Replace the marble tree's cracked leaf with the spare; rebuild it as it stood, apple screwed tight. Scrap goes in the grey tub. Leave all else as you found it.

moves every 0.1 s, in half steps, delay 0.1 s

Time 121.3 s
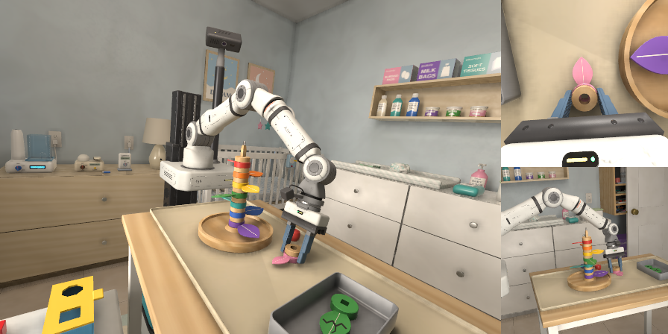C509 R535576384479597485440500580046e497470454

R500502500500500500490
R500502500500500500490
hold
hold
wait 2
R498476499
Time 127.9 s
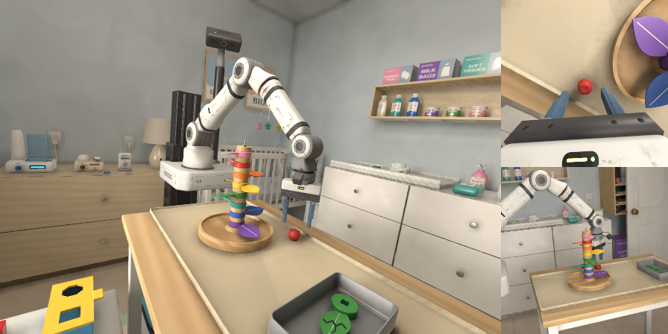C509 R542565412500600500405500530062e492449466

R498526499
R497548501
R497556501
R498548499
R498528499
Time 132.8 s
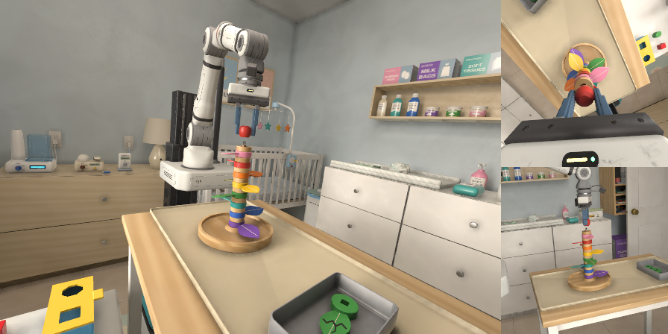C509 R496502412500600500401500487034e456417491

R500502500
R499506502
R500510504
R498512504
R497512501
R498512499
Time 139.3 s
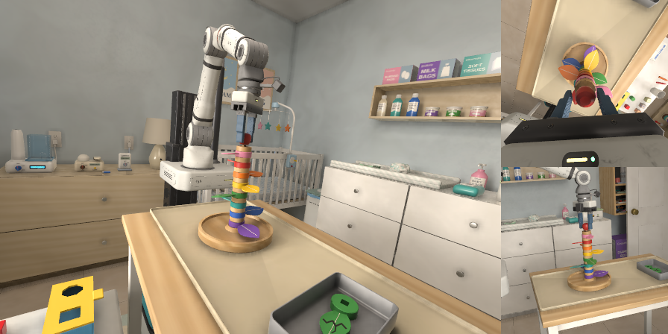C509 R497508413500600500466500406047e457418490

R496502500500378500500
R498500499500378500500
R499502497501380498500
R498502499501378498500
R498502499500378500500
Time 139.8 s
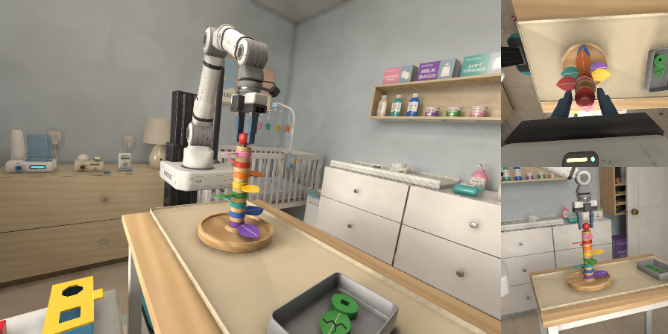C509 R497508413500600500568500426047e457418490

R498502499500378500500
R498502499500380500500
R498502499501380498500
R498502499500378500500
R498502499500378500500
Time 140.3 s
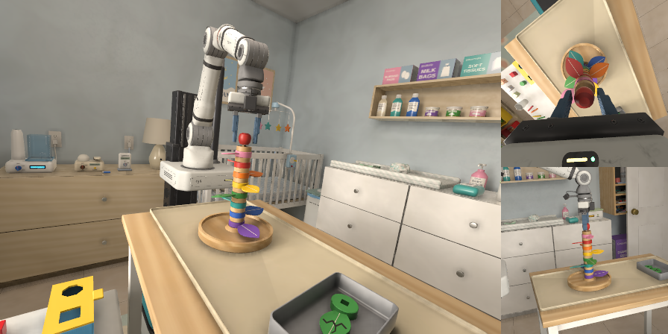C509 R497508413500600501597499525047e457418490

R498502499500378500500
R496502498501378498500
R496502498501378498500
R498502499500380500500
R498502499500380500500
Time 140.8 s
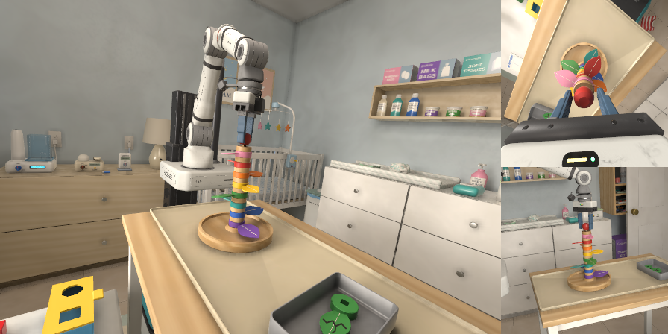C509 R497508413500600501523499597047e457418490

R498500499500378500500
R496500498501378498500
R498502499501378498500
R498502499501380498460
R499502497498378499460
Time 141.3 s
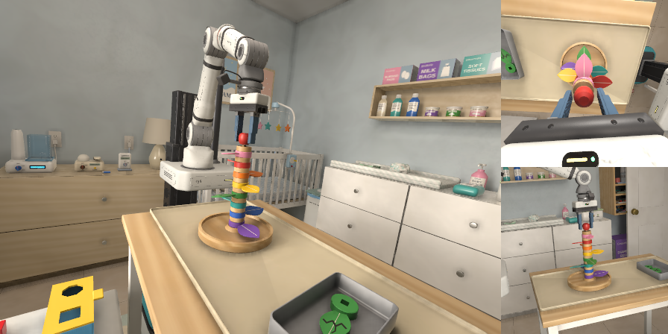C509 R497508413500600501425499566047e457418490

R499502497498378499460
R498502499500408500460
R498502499500456500500
R498502499500520500500
R498502499500576500500
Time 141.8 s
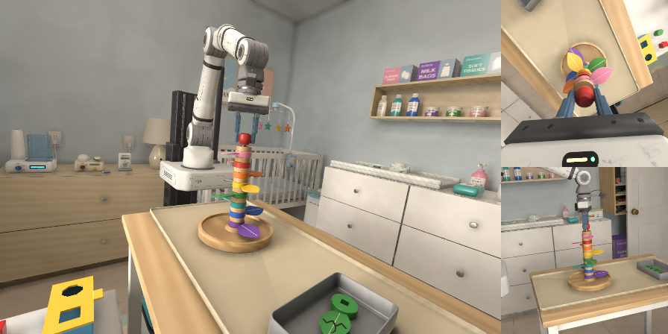C509 R497508413500600500401500487035e457418490

R498502499500610500500
R498502499500620500500
R498502499500622500500
R497502501500622500500
R497502501502622501500
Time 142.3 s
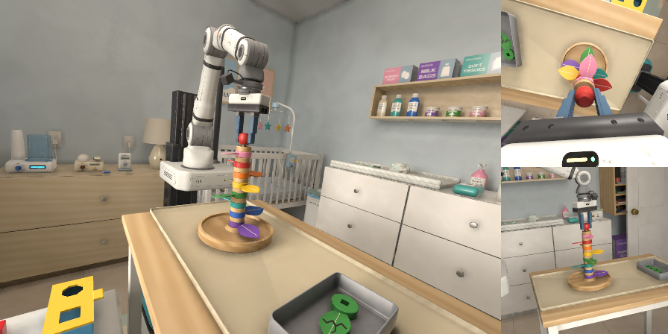C509 R497508412500600500427500569035e457418490

R497502501502622501500
R497502501502620501500
R497502501502620501500
R497502501502622501500
R497502501502622501500
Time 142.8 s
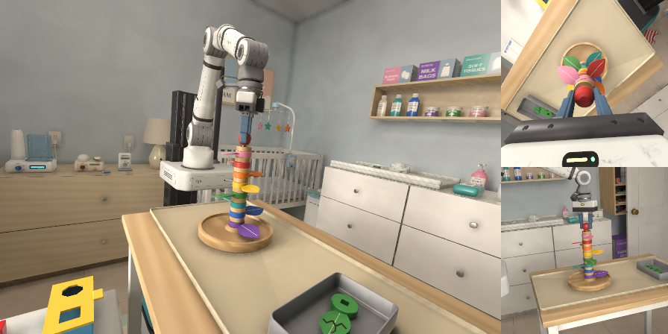C509 R497508412500600500526500596035e457418490

R497502501502622501500
R497502501502622501500
R497502501502622501500
R497502501502622501500
R499502502500622500500
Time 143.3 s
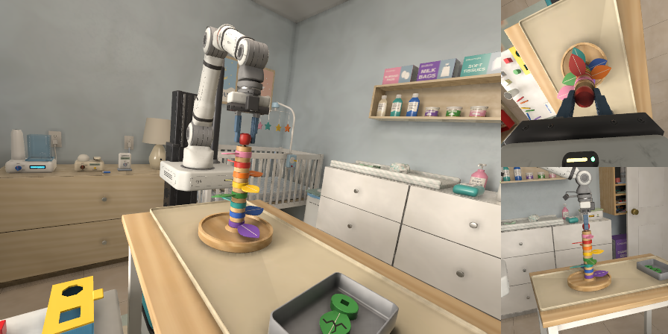C509 R497508412500600500598500521035e457418490

R499502502500620500500
R499502502502620501500
R497502501502622501500
R497502501500622500500
R500502500500622500500
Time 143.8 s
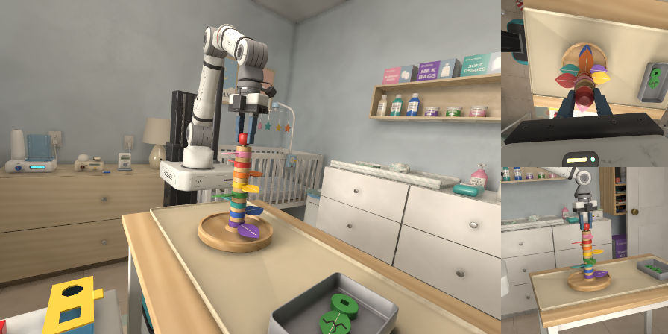C509 R497508413501600500565500424035e457418490

R500502500502622501500
R500502500502622501500
R498502499502620501500
R498502499502620501512
R498502499502592501500
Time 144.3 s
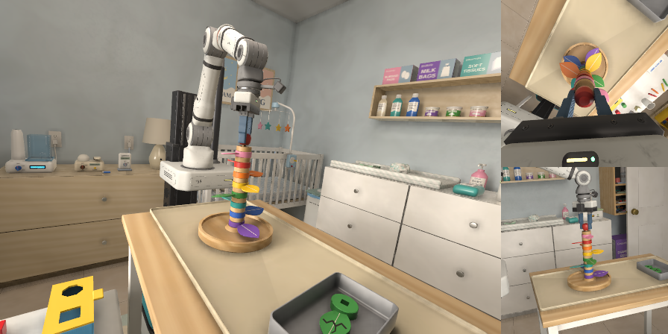C509 R497508413500600500463500407035e457418490

R498502499500546500500
hold
hold
hold
R499502497502492501500
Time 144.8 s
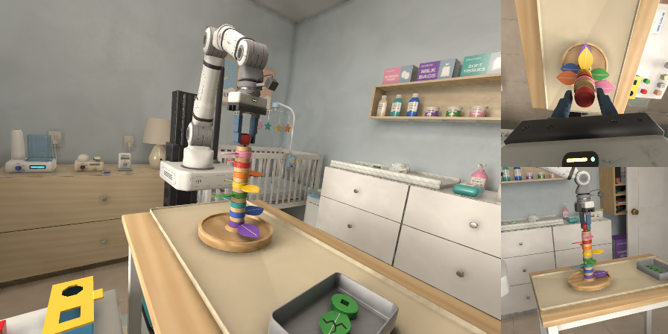C509 R497508413500600500428500430047e457418490

R499502497502452501500
R498502499501408498500
R497502501501384498500
R498500499501378498500
R499502497500378500500
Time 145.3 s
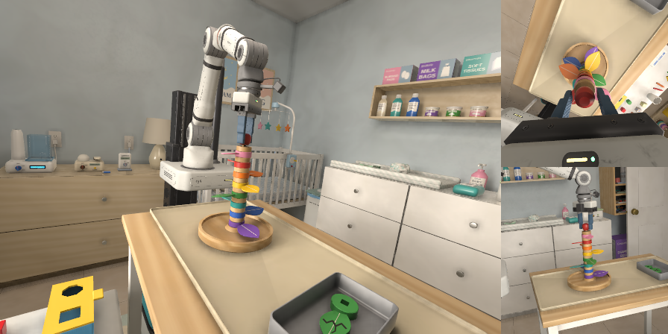C509 R497508413500600500474500403047e457418490

R498502499500378500500
R497502501501378498500
R498502499501378498500
R497502496501378498500
R498502499500378500500
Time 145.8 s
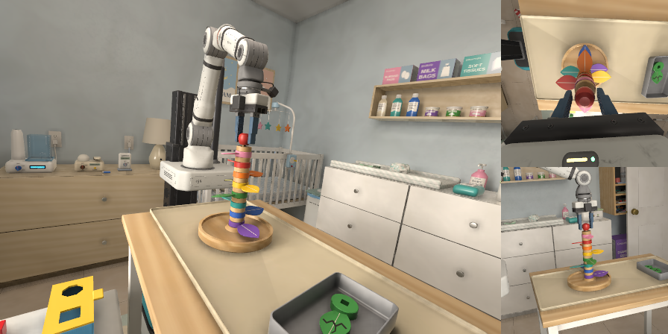C509 R497508413500600501574500433047e457418490

R498502499500380500500
R498502499500380500500
R496502498501378498500
R498502499501378498500
R498500499501378498500
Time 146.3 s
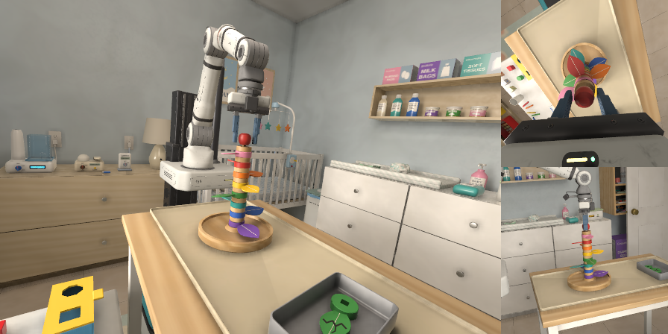C509 R497508413500600501594500534047e457418490

R498502499500378500500
R496502498500378500500
R498502499500378500500
R498502499501380498500
R498502499501380498500
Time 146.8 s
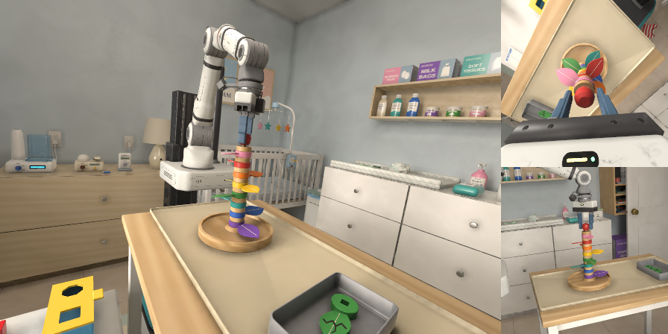C509 R497508413499600501514499599047e457418490

R498502499501378498500
R498500499498378499500
R498502499498378499500
R498502499500378500460
R499502497501378498460
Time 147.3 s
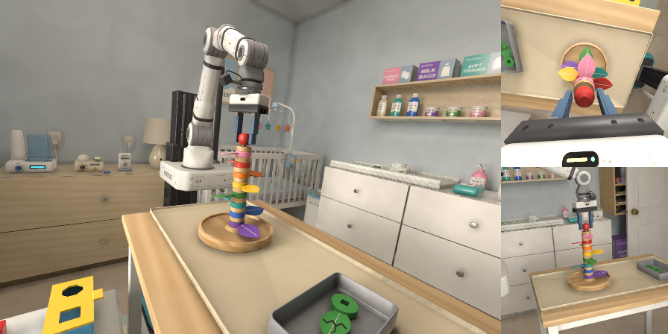C509 R497508413500600500419500559047e457418490

R499502497501388498460
R496500498500428500462
R498500499500478500500
R498500499500542500500
R498500499500592500500
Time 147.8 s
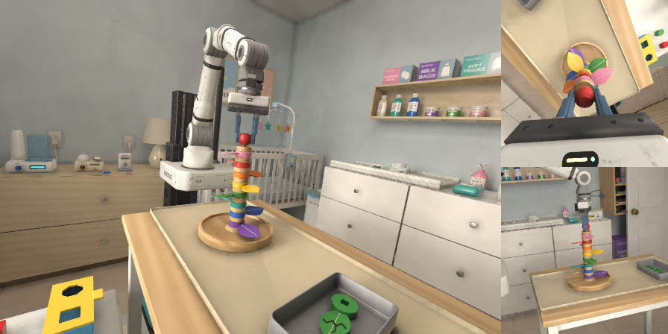C509 R497508413500600500401500489034e457418490

R498500499499618502500
R498500499499622502500
R498502499499622502500
R498502499502620501500
R498500499502620501500
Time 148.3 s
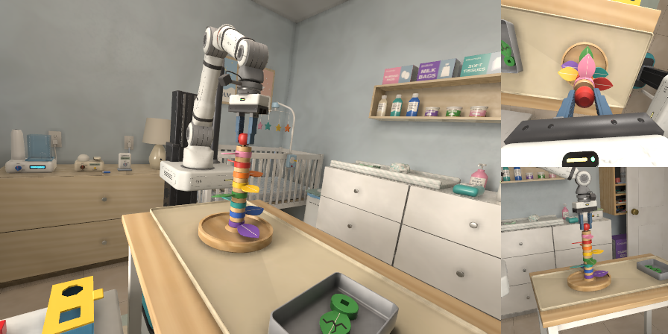C509 R497508413500600500434500575034e457418490

R498500499502622501500
R498500499502622501500
R498500499502622501500
R498500499502622501500
R498500499502622501500
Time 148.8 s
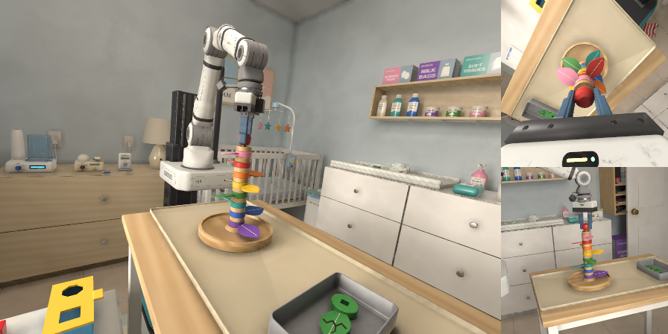C509 R497508413500600500535500594034e457418490

R498500499502622501500
R498500499502622501500
R498500499500622500500
R498500499500622500500
R498500499500622500500
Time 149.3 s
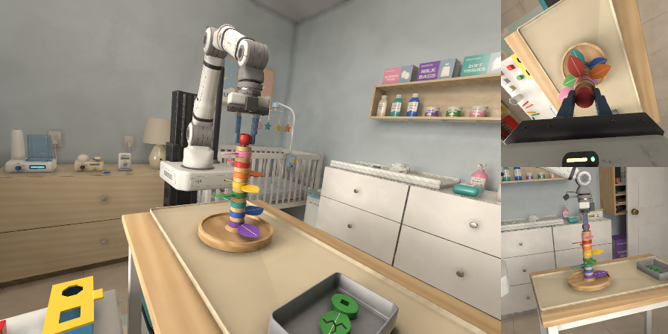C509 R497508413500600500599500513034e457418490

R498500499500622500500
R498502499500620500500
R498502499500620500500
R498500499500622500500
R498500499500622500500
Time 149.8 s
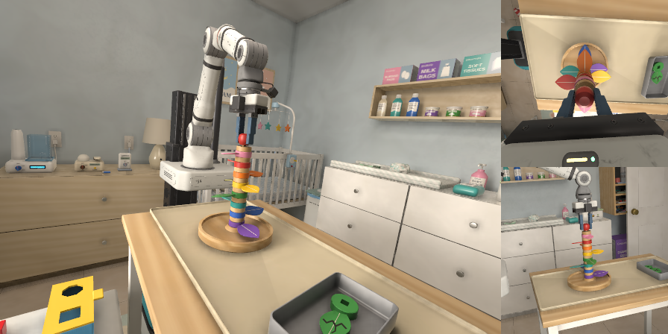C509 R497508413501600500558500419034e457418490

R498500499500622500500
R498500499502622501500
R498500499502622501500
R498502499502614501513
R498500499502574501500
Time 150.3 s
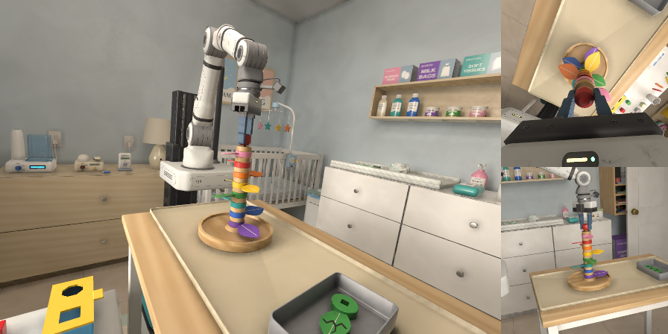C509 R497508413501600500455500411034e457418490

hold
R498502499500504500500
hold
hold
hold
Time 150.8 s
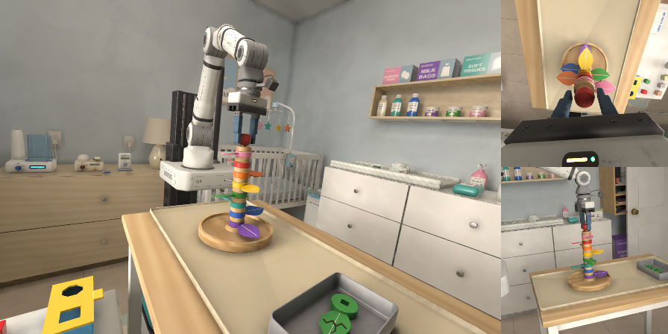C509 R497508413500600500429500430047e457418490

R498502499500456500500
R498502499500410500500
R498502499500388500500
R498502499501388498500
R498502499501388498500
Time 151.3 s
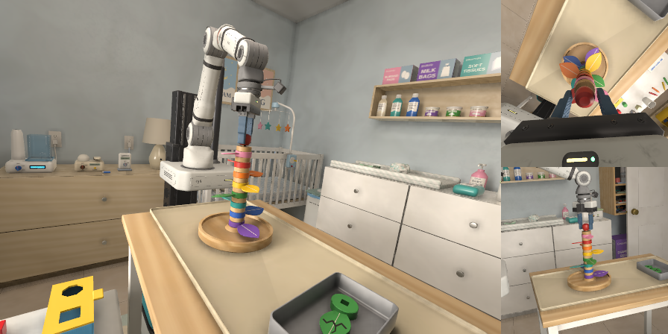C509 R497508413500600500481500402047e457418490

R498502499500386500500
R498502499500386500500
R498502499500386500500
R497500496501388498500
R496500498500388500500
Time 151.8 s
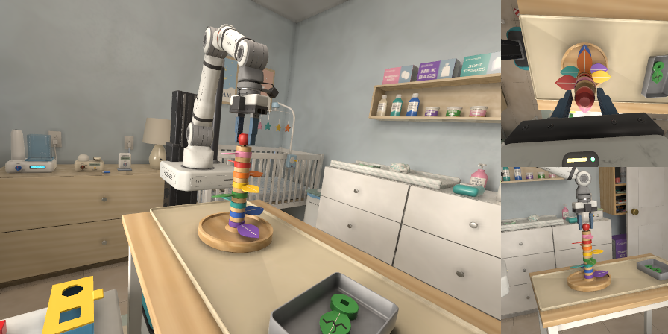C509 R497508413500600500573500432047e457418490

R498502499500386500500
R498502499500386500500
R498502499501388498500
R498502499500388500500
R498502499500386500500
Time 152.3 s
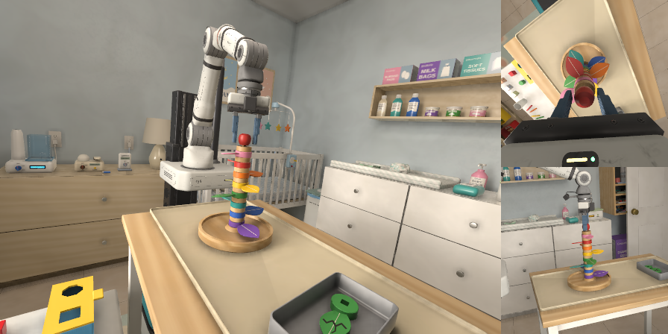C509 R497508413501600501597499525047e457418490

R498502499500386500500
R496502498501388498500
R496502498500388500460
R498502499500386500460
R500502500500394500460
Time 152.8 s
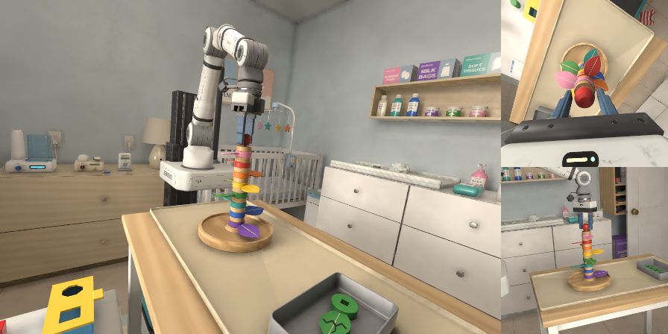C509 R497508413500600500530500595047e457418490

R498502499500432500500
R498500499500472500500
hold
R498502499500500500460
R496502498500502500464
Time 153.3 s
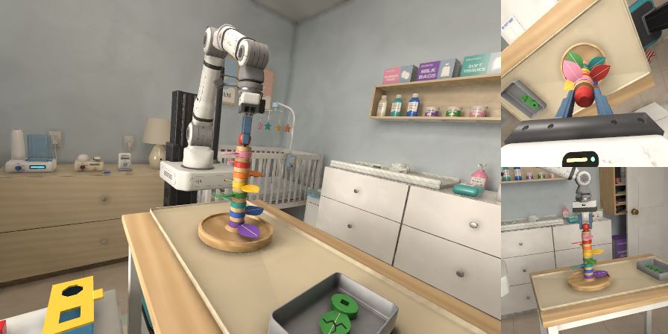C509 R497508413500600500489500599035e457418490

hold
hold
hold
R498502499500540500500
R498504499500578500500
R498504499500598500500
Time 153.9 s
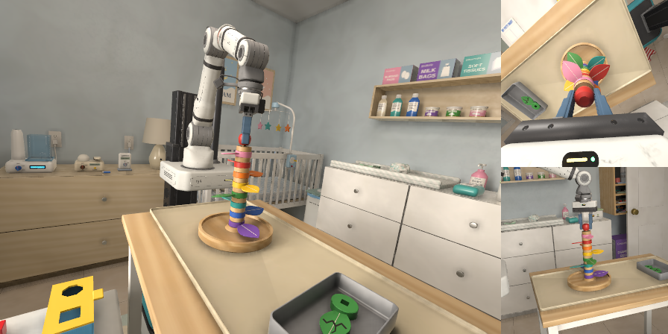C509 R497508413500600500499500600035e457418490

R498504499500600500500
R498504499500600500500
R498504499500600500500
R498504499500600500500
R497504501500600500500
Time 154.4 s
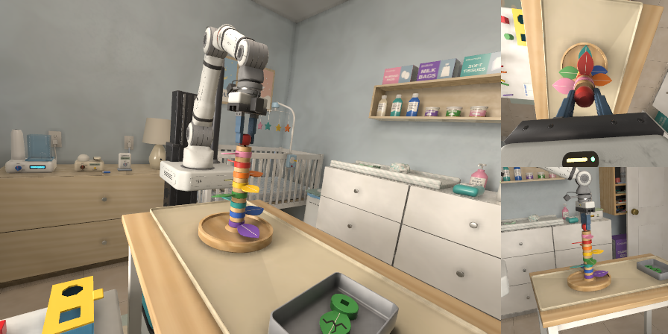C509 R497508413500600501577499564035e457418489

R497504501502600501500
R498506499502600501500
R498506499502600501500
R498506499499596502500
R498506499501576503500
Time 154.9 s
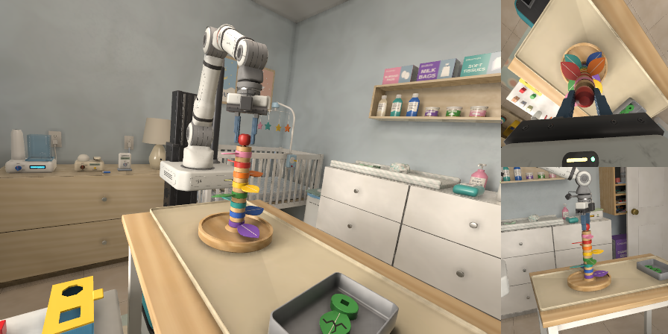C509 R497508413501600501598499480035e457418489

R498506499502556501500
R498506499502546501500
R498506499502544501500
R498506499502542501500
R498506499502542501500
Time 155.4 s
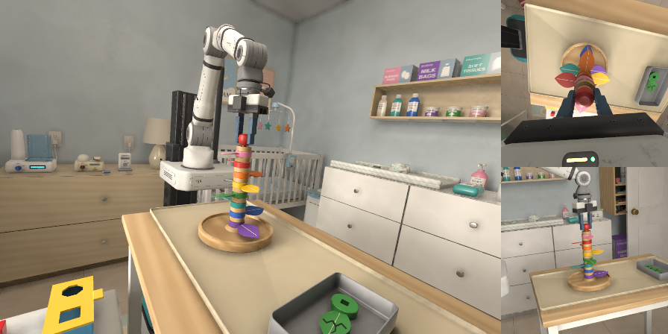C509 R497508413501600500574499432035e457418490

R498506499502544501500
R498506499502542501500
R498506499502532501500
R498506499502522501500
R498502499500492500500
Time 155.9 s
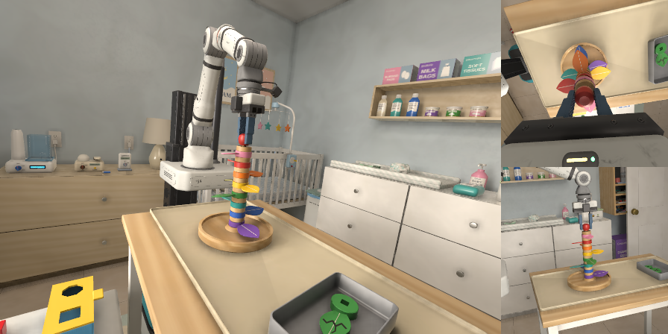C509 R497508413501600500546499411035e457418490

hold
hold
hold
hold
R498504499500518500500
R498504499500534500500
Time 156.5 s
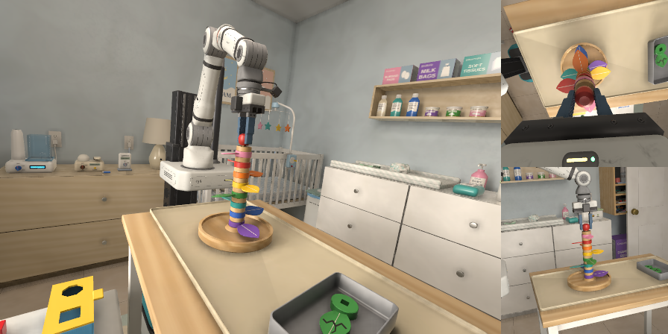C509 R497508413501600500548499412035e457418490

R498504499500530500500
hold
hold
hold
R499504497500512500500
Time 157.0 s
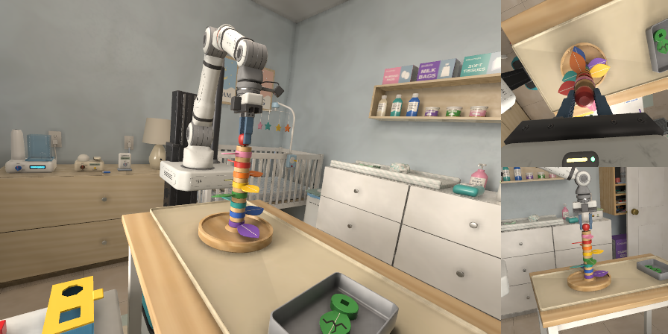C509 R497508413501600499533499406035e457418490

R499504497500522500500
R499504497500518500500
hold
hold
R498504499500506500512
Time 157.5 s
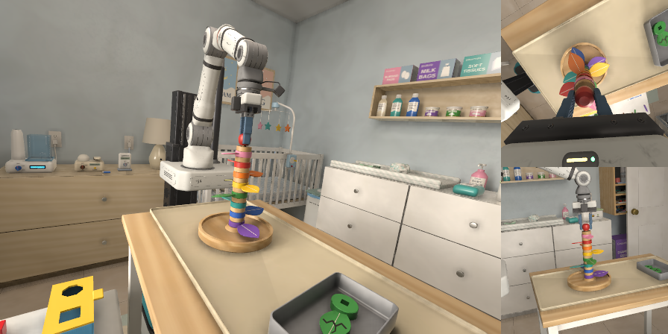C509 R497508413501600499525499403035e457418490

hold
hold
hold
R497498496501502498540
R497478496501500498540
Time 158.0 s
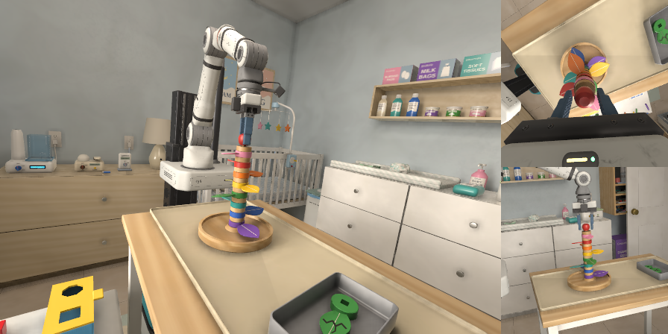C509 R497509413501600499523499403051e457418490

R497454501500500500540
R491434514500500500540
R483432532500500500536
R466446559
R454468584
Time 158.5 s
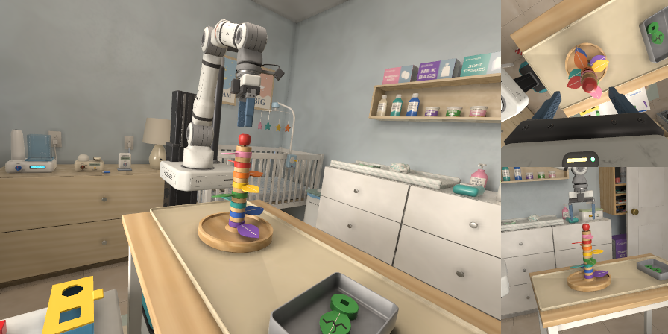C509 R495495417501600499523499403096e454415496

R456482583
R467490562
R481498531
hold
R498502499
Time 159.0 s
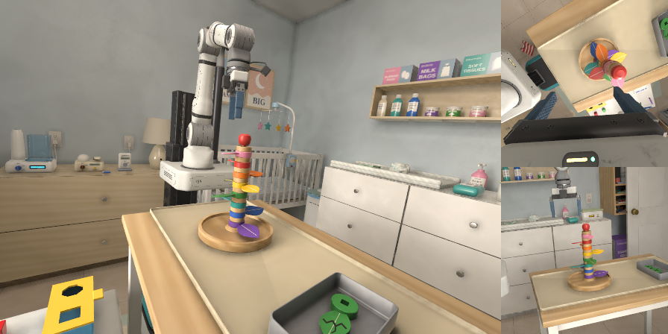C509 R486491433501600499523499403110e446411513

hold
hold
hold
hold
hold
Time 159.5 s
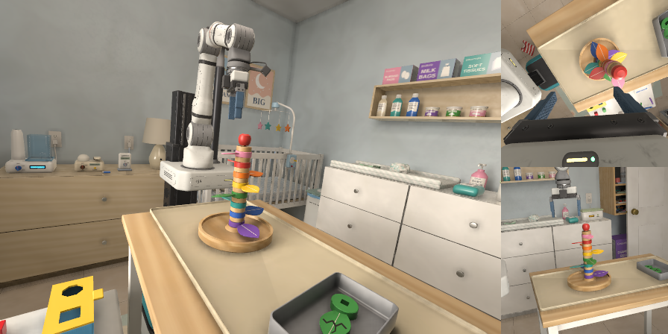C509 R487491433501600500523499403110e446411513

hold
hold
hold
hold
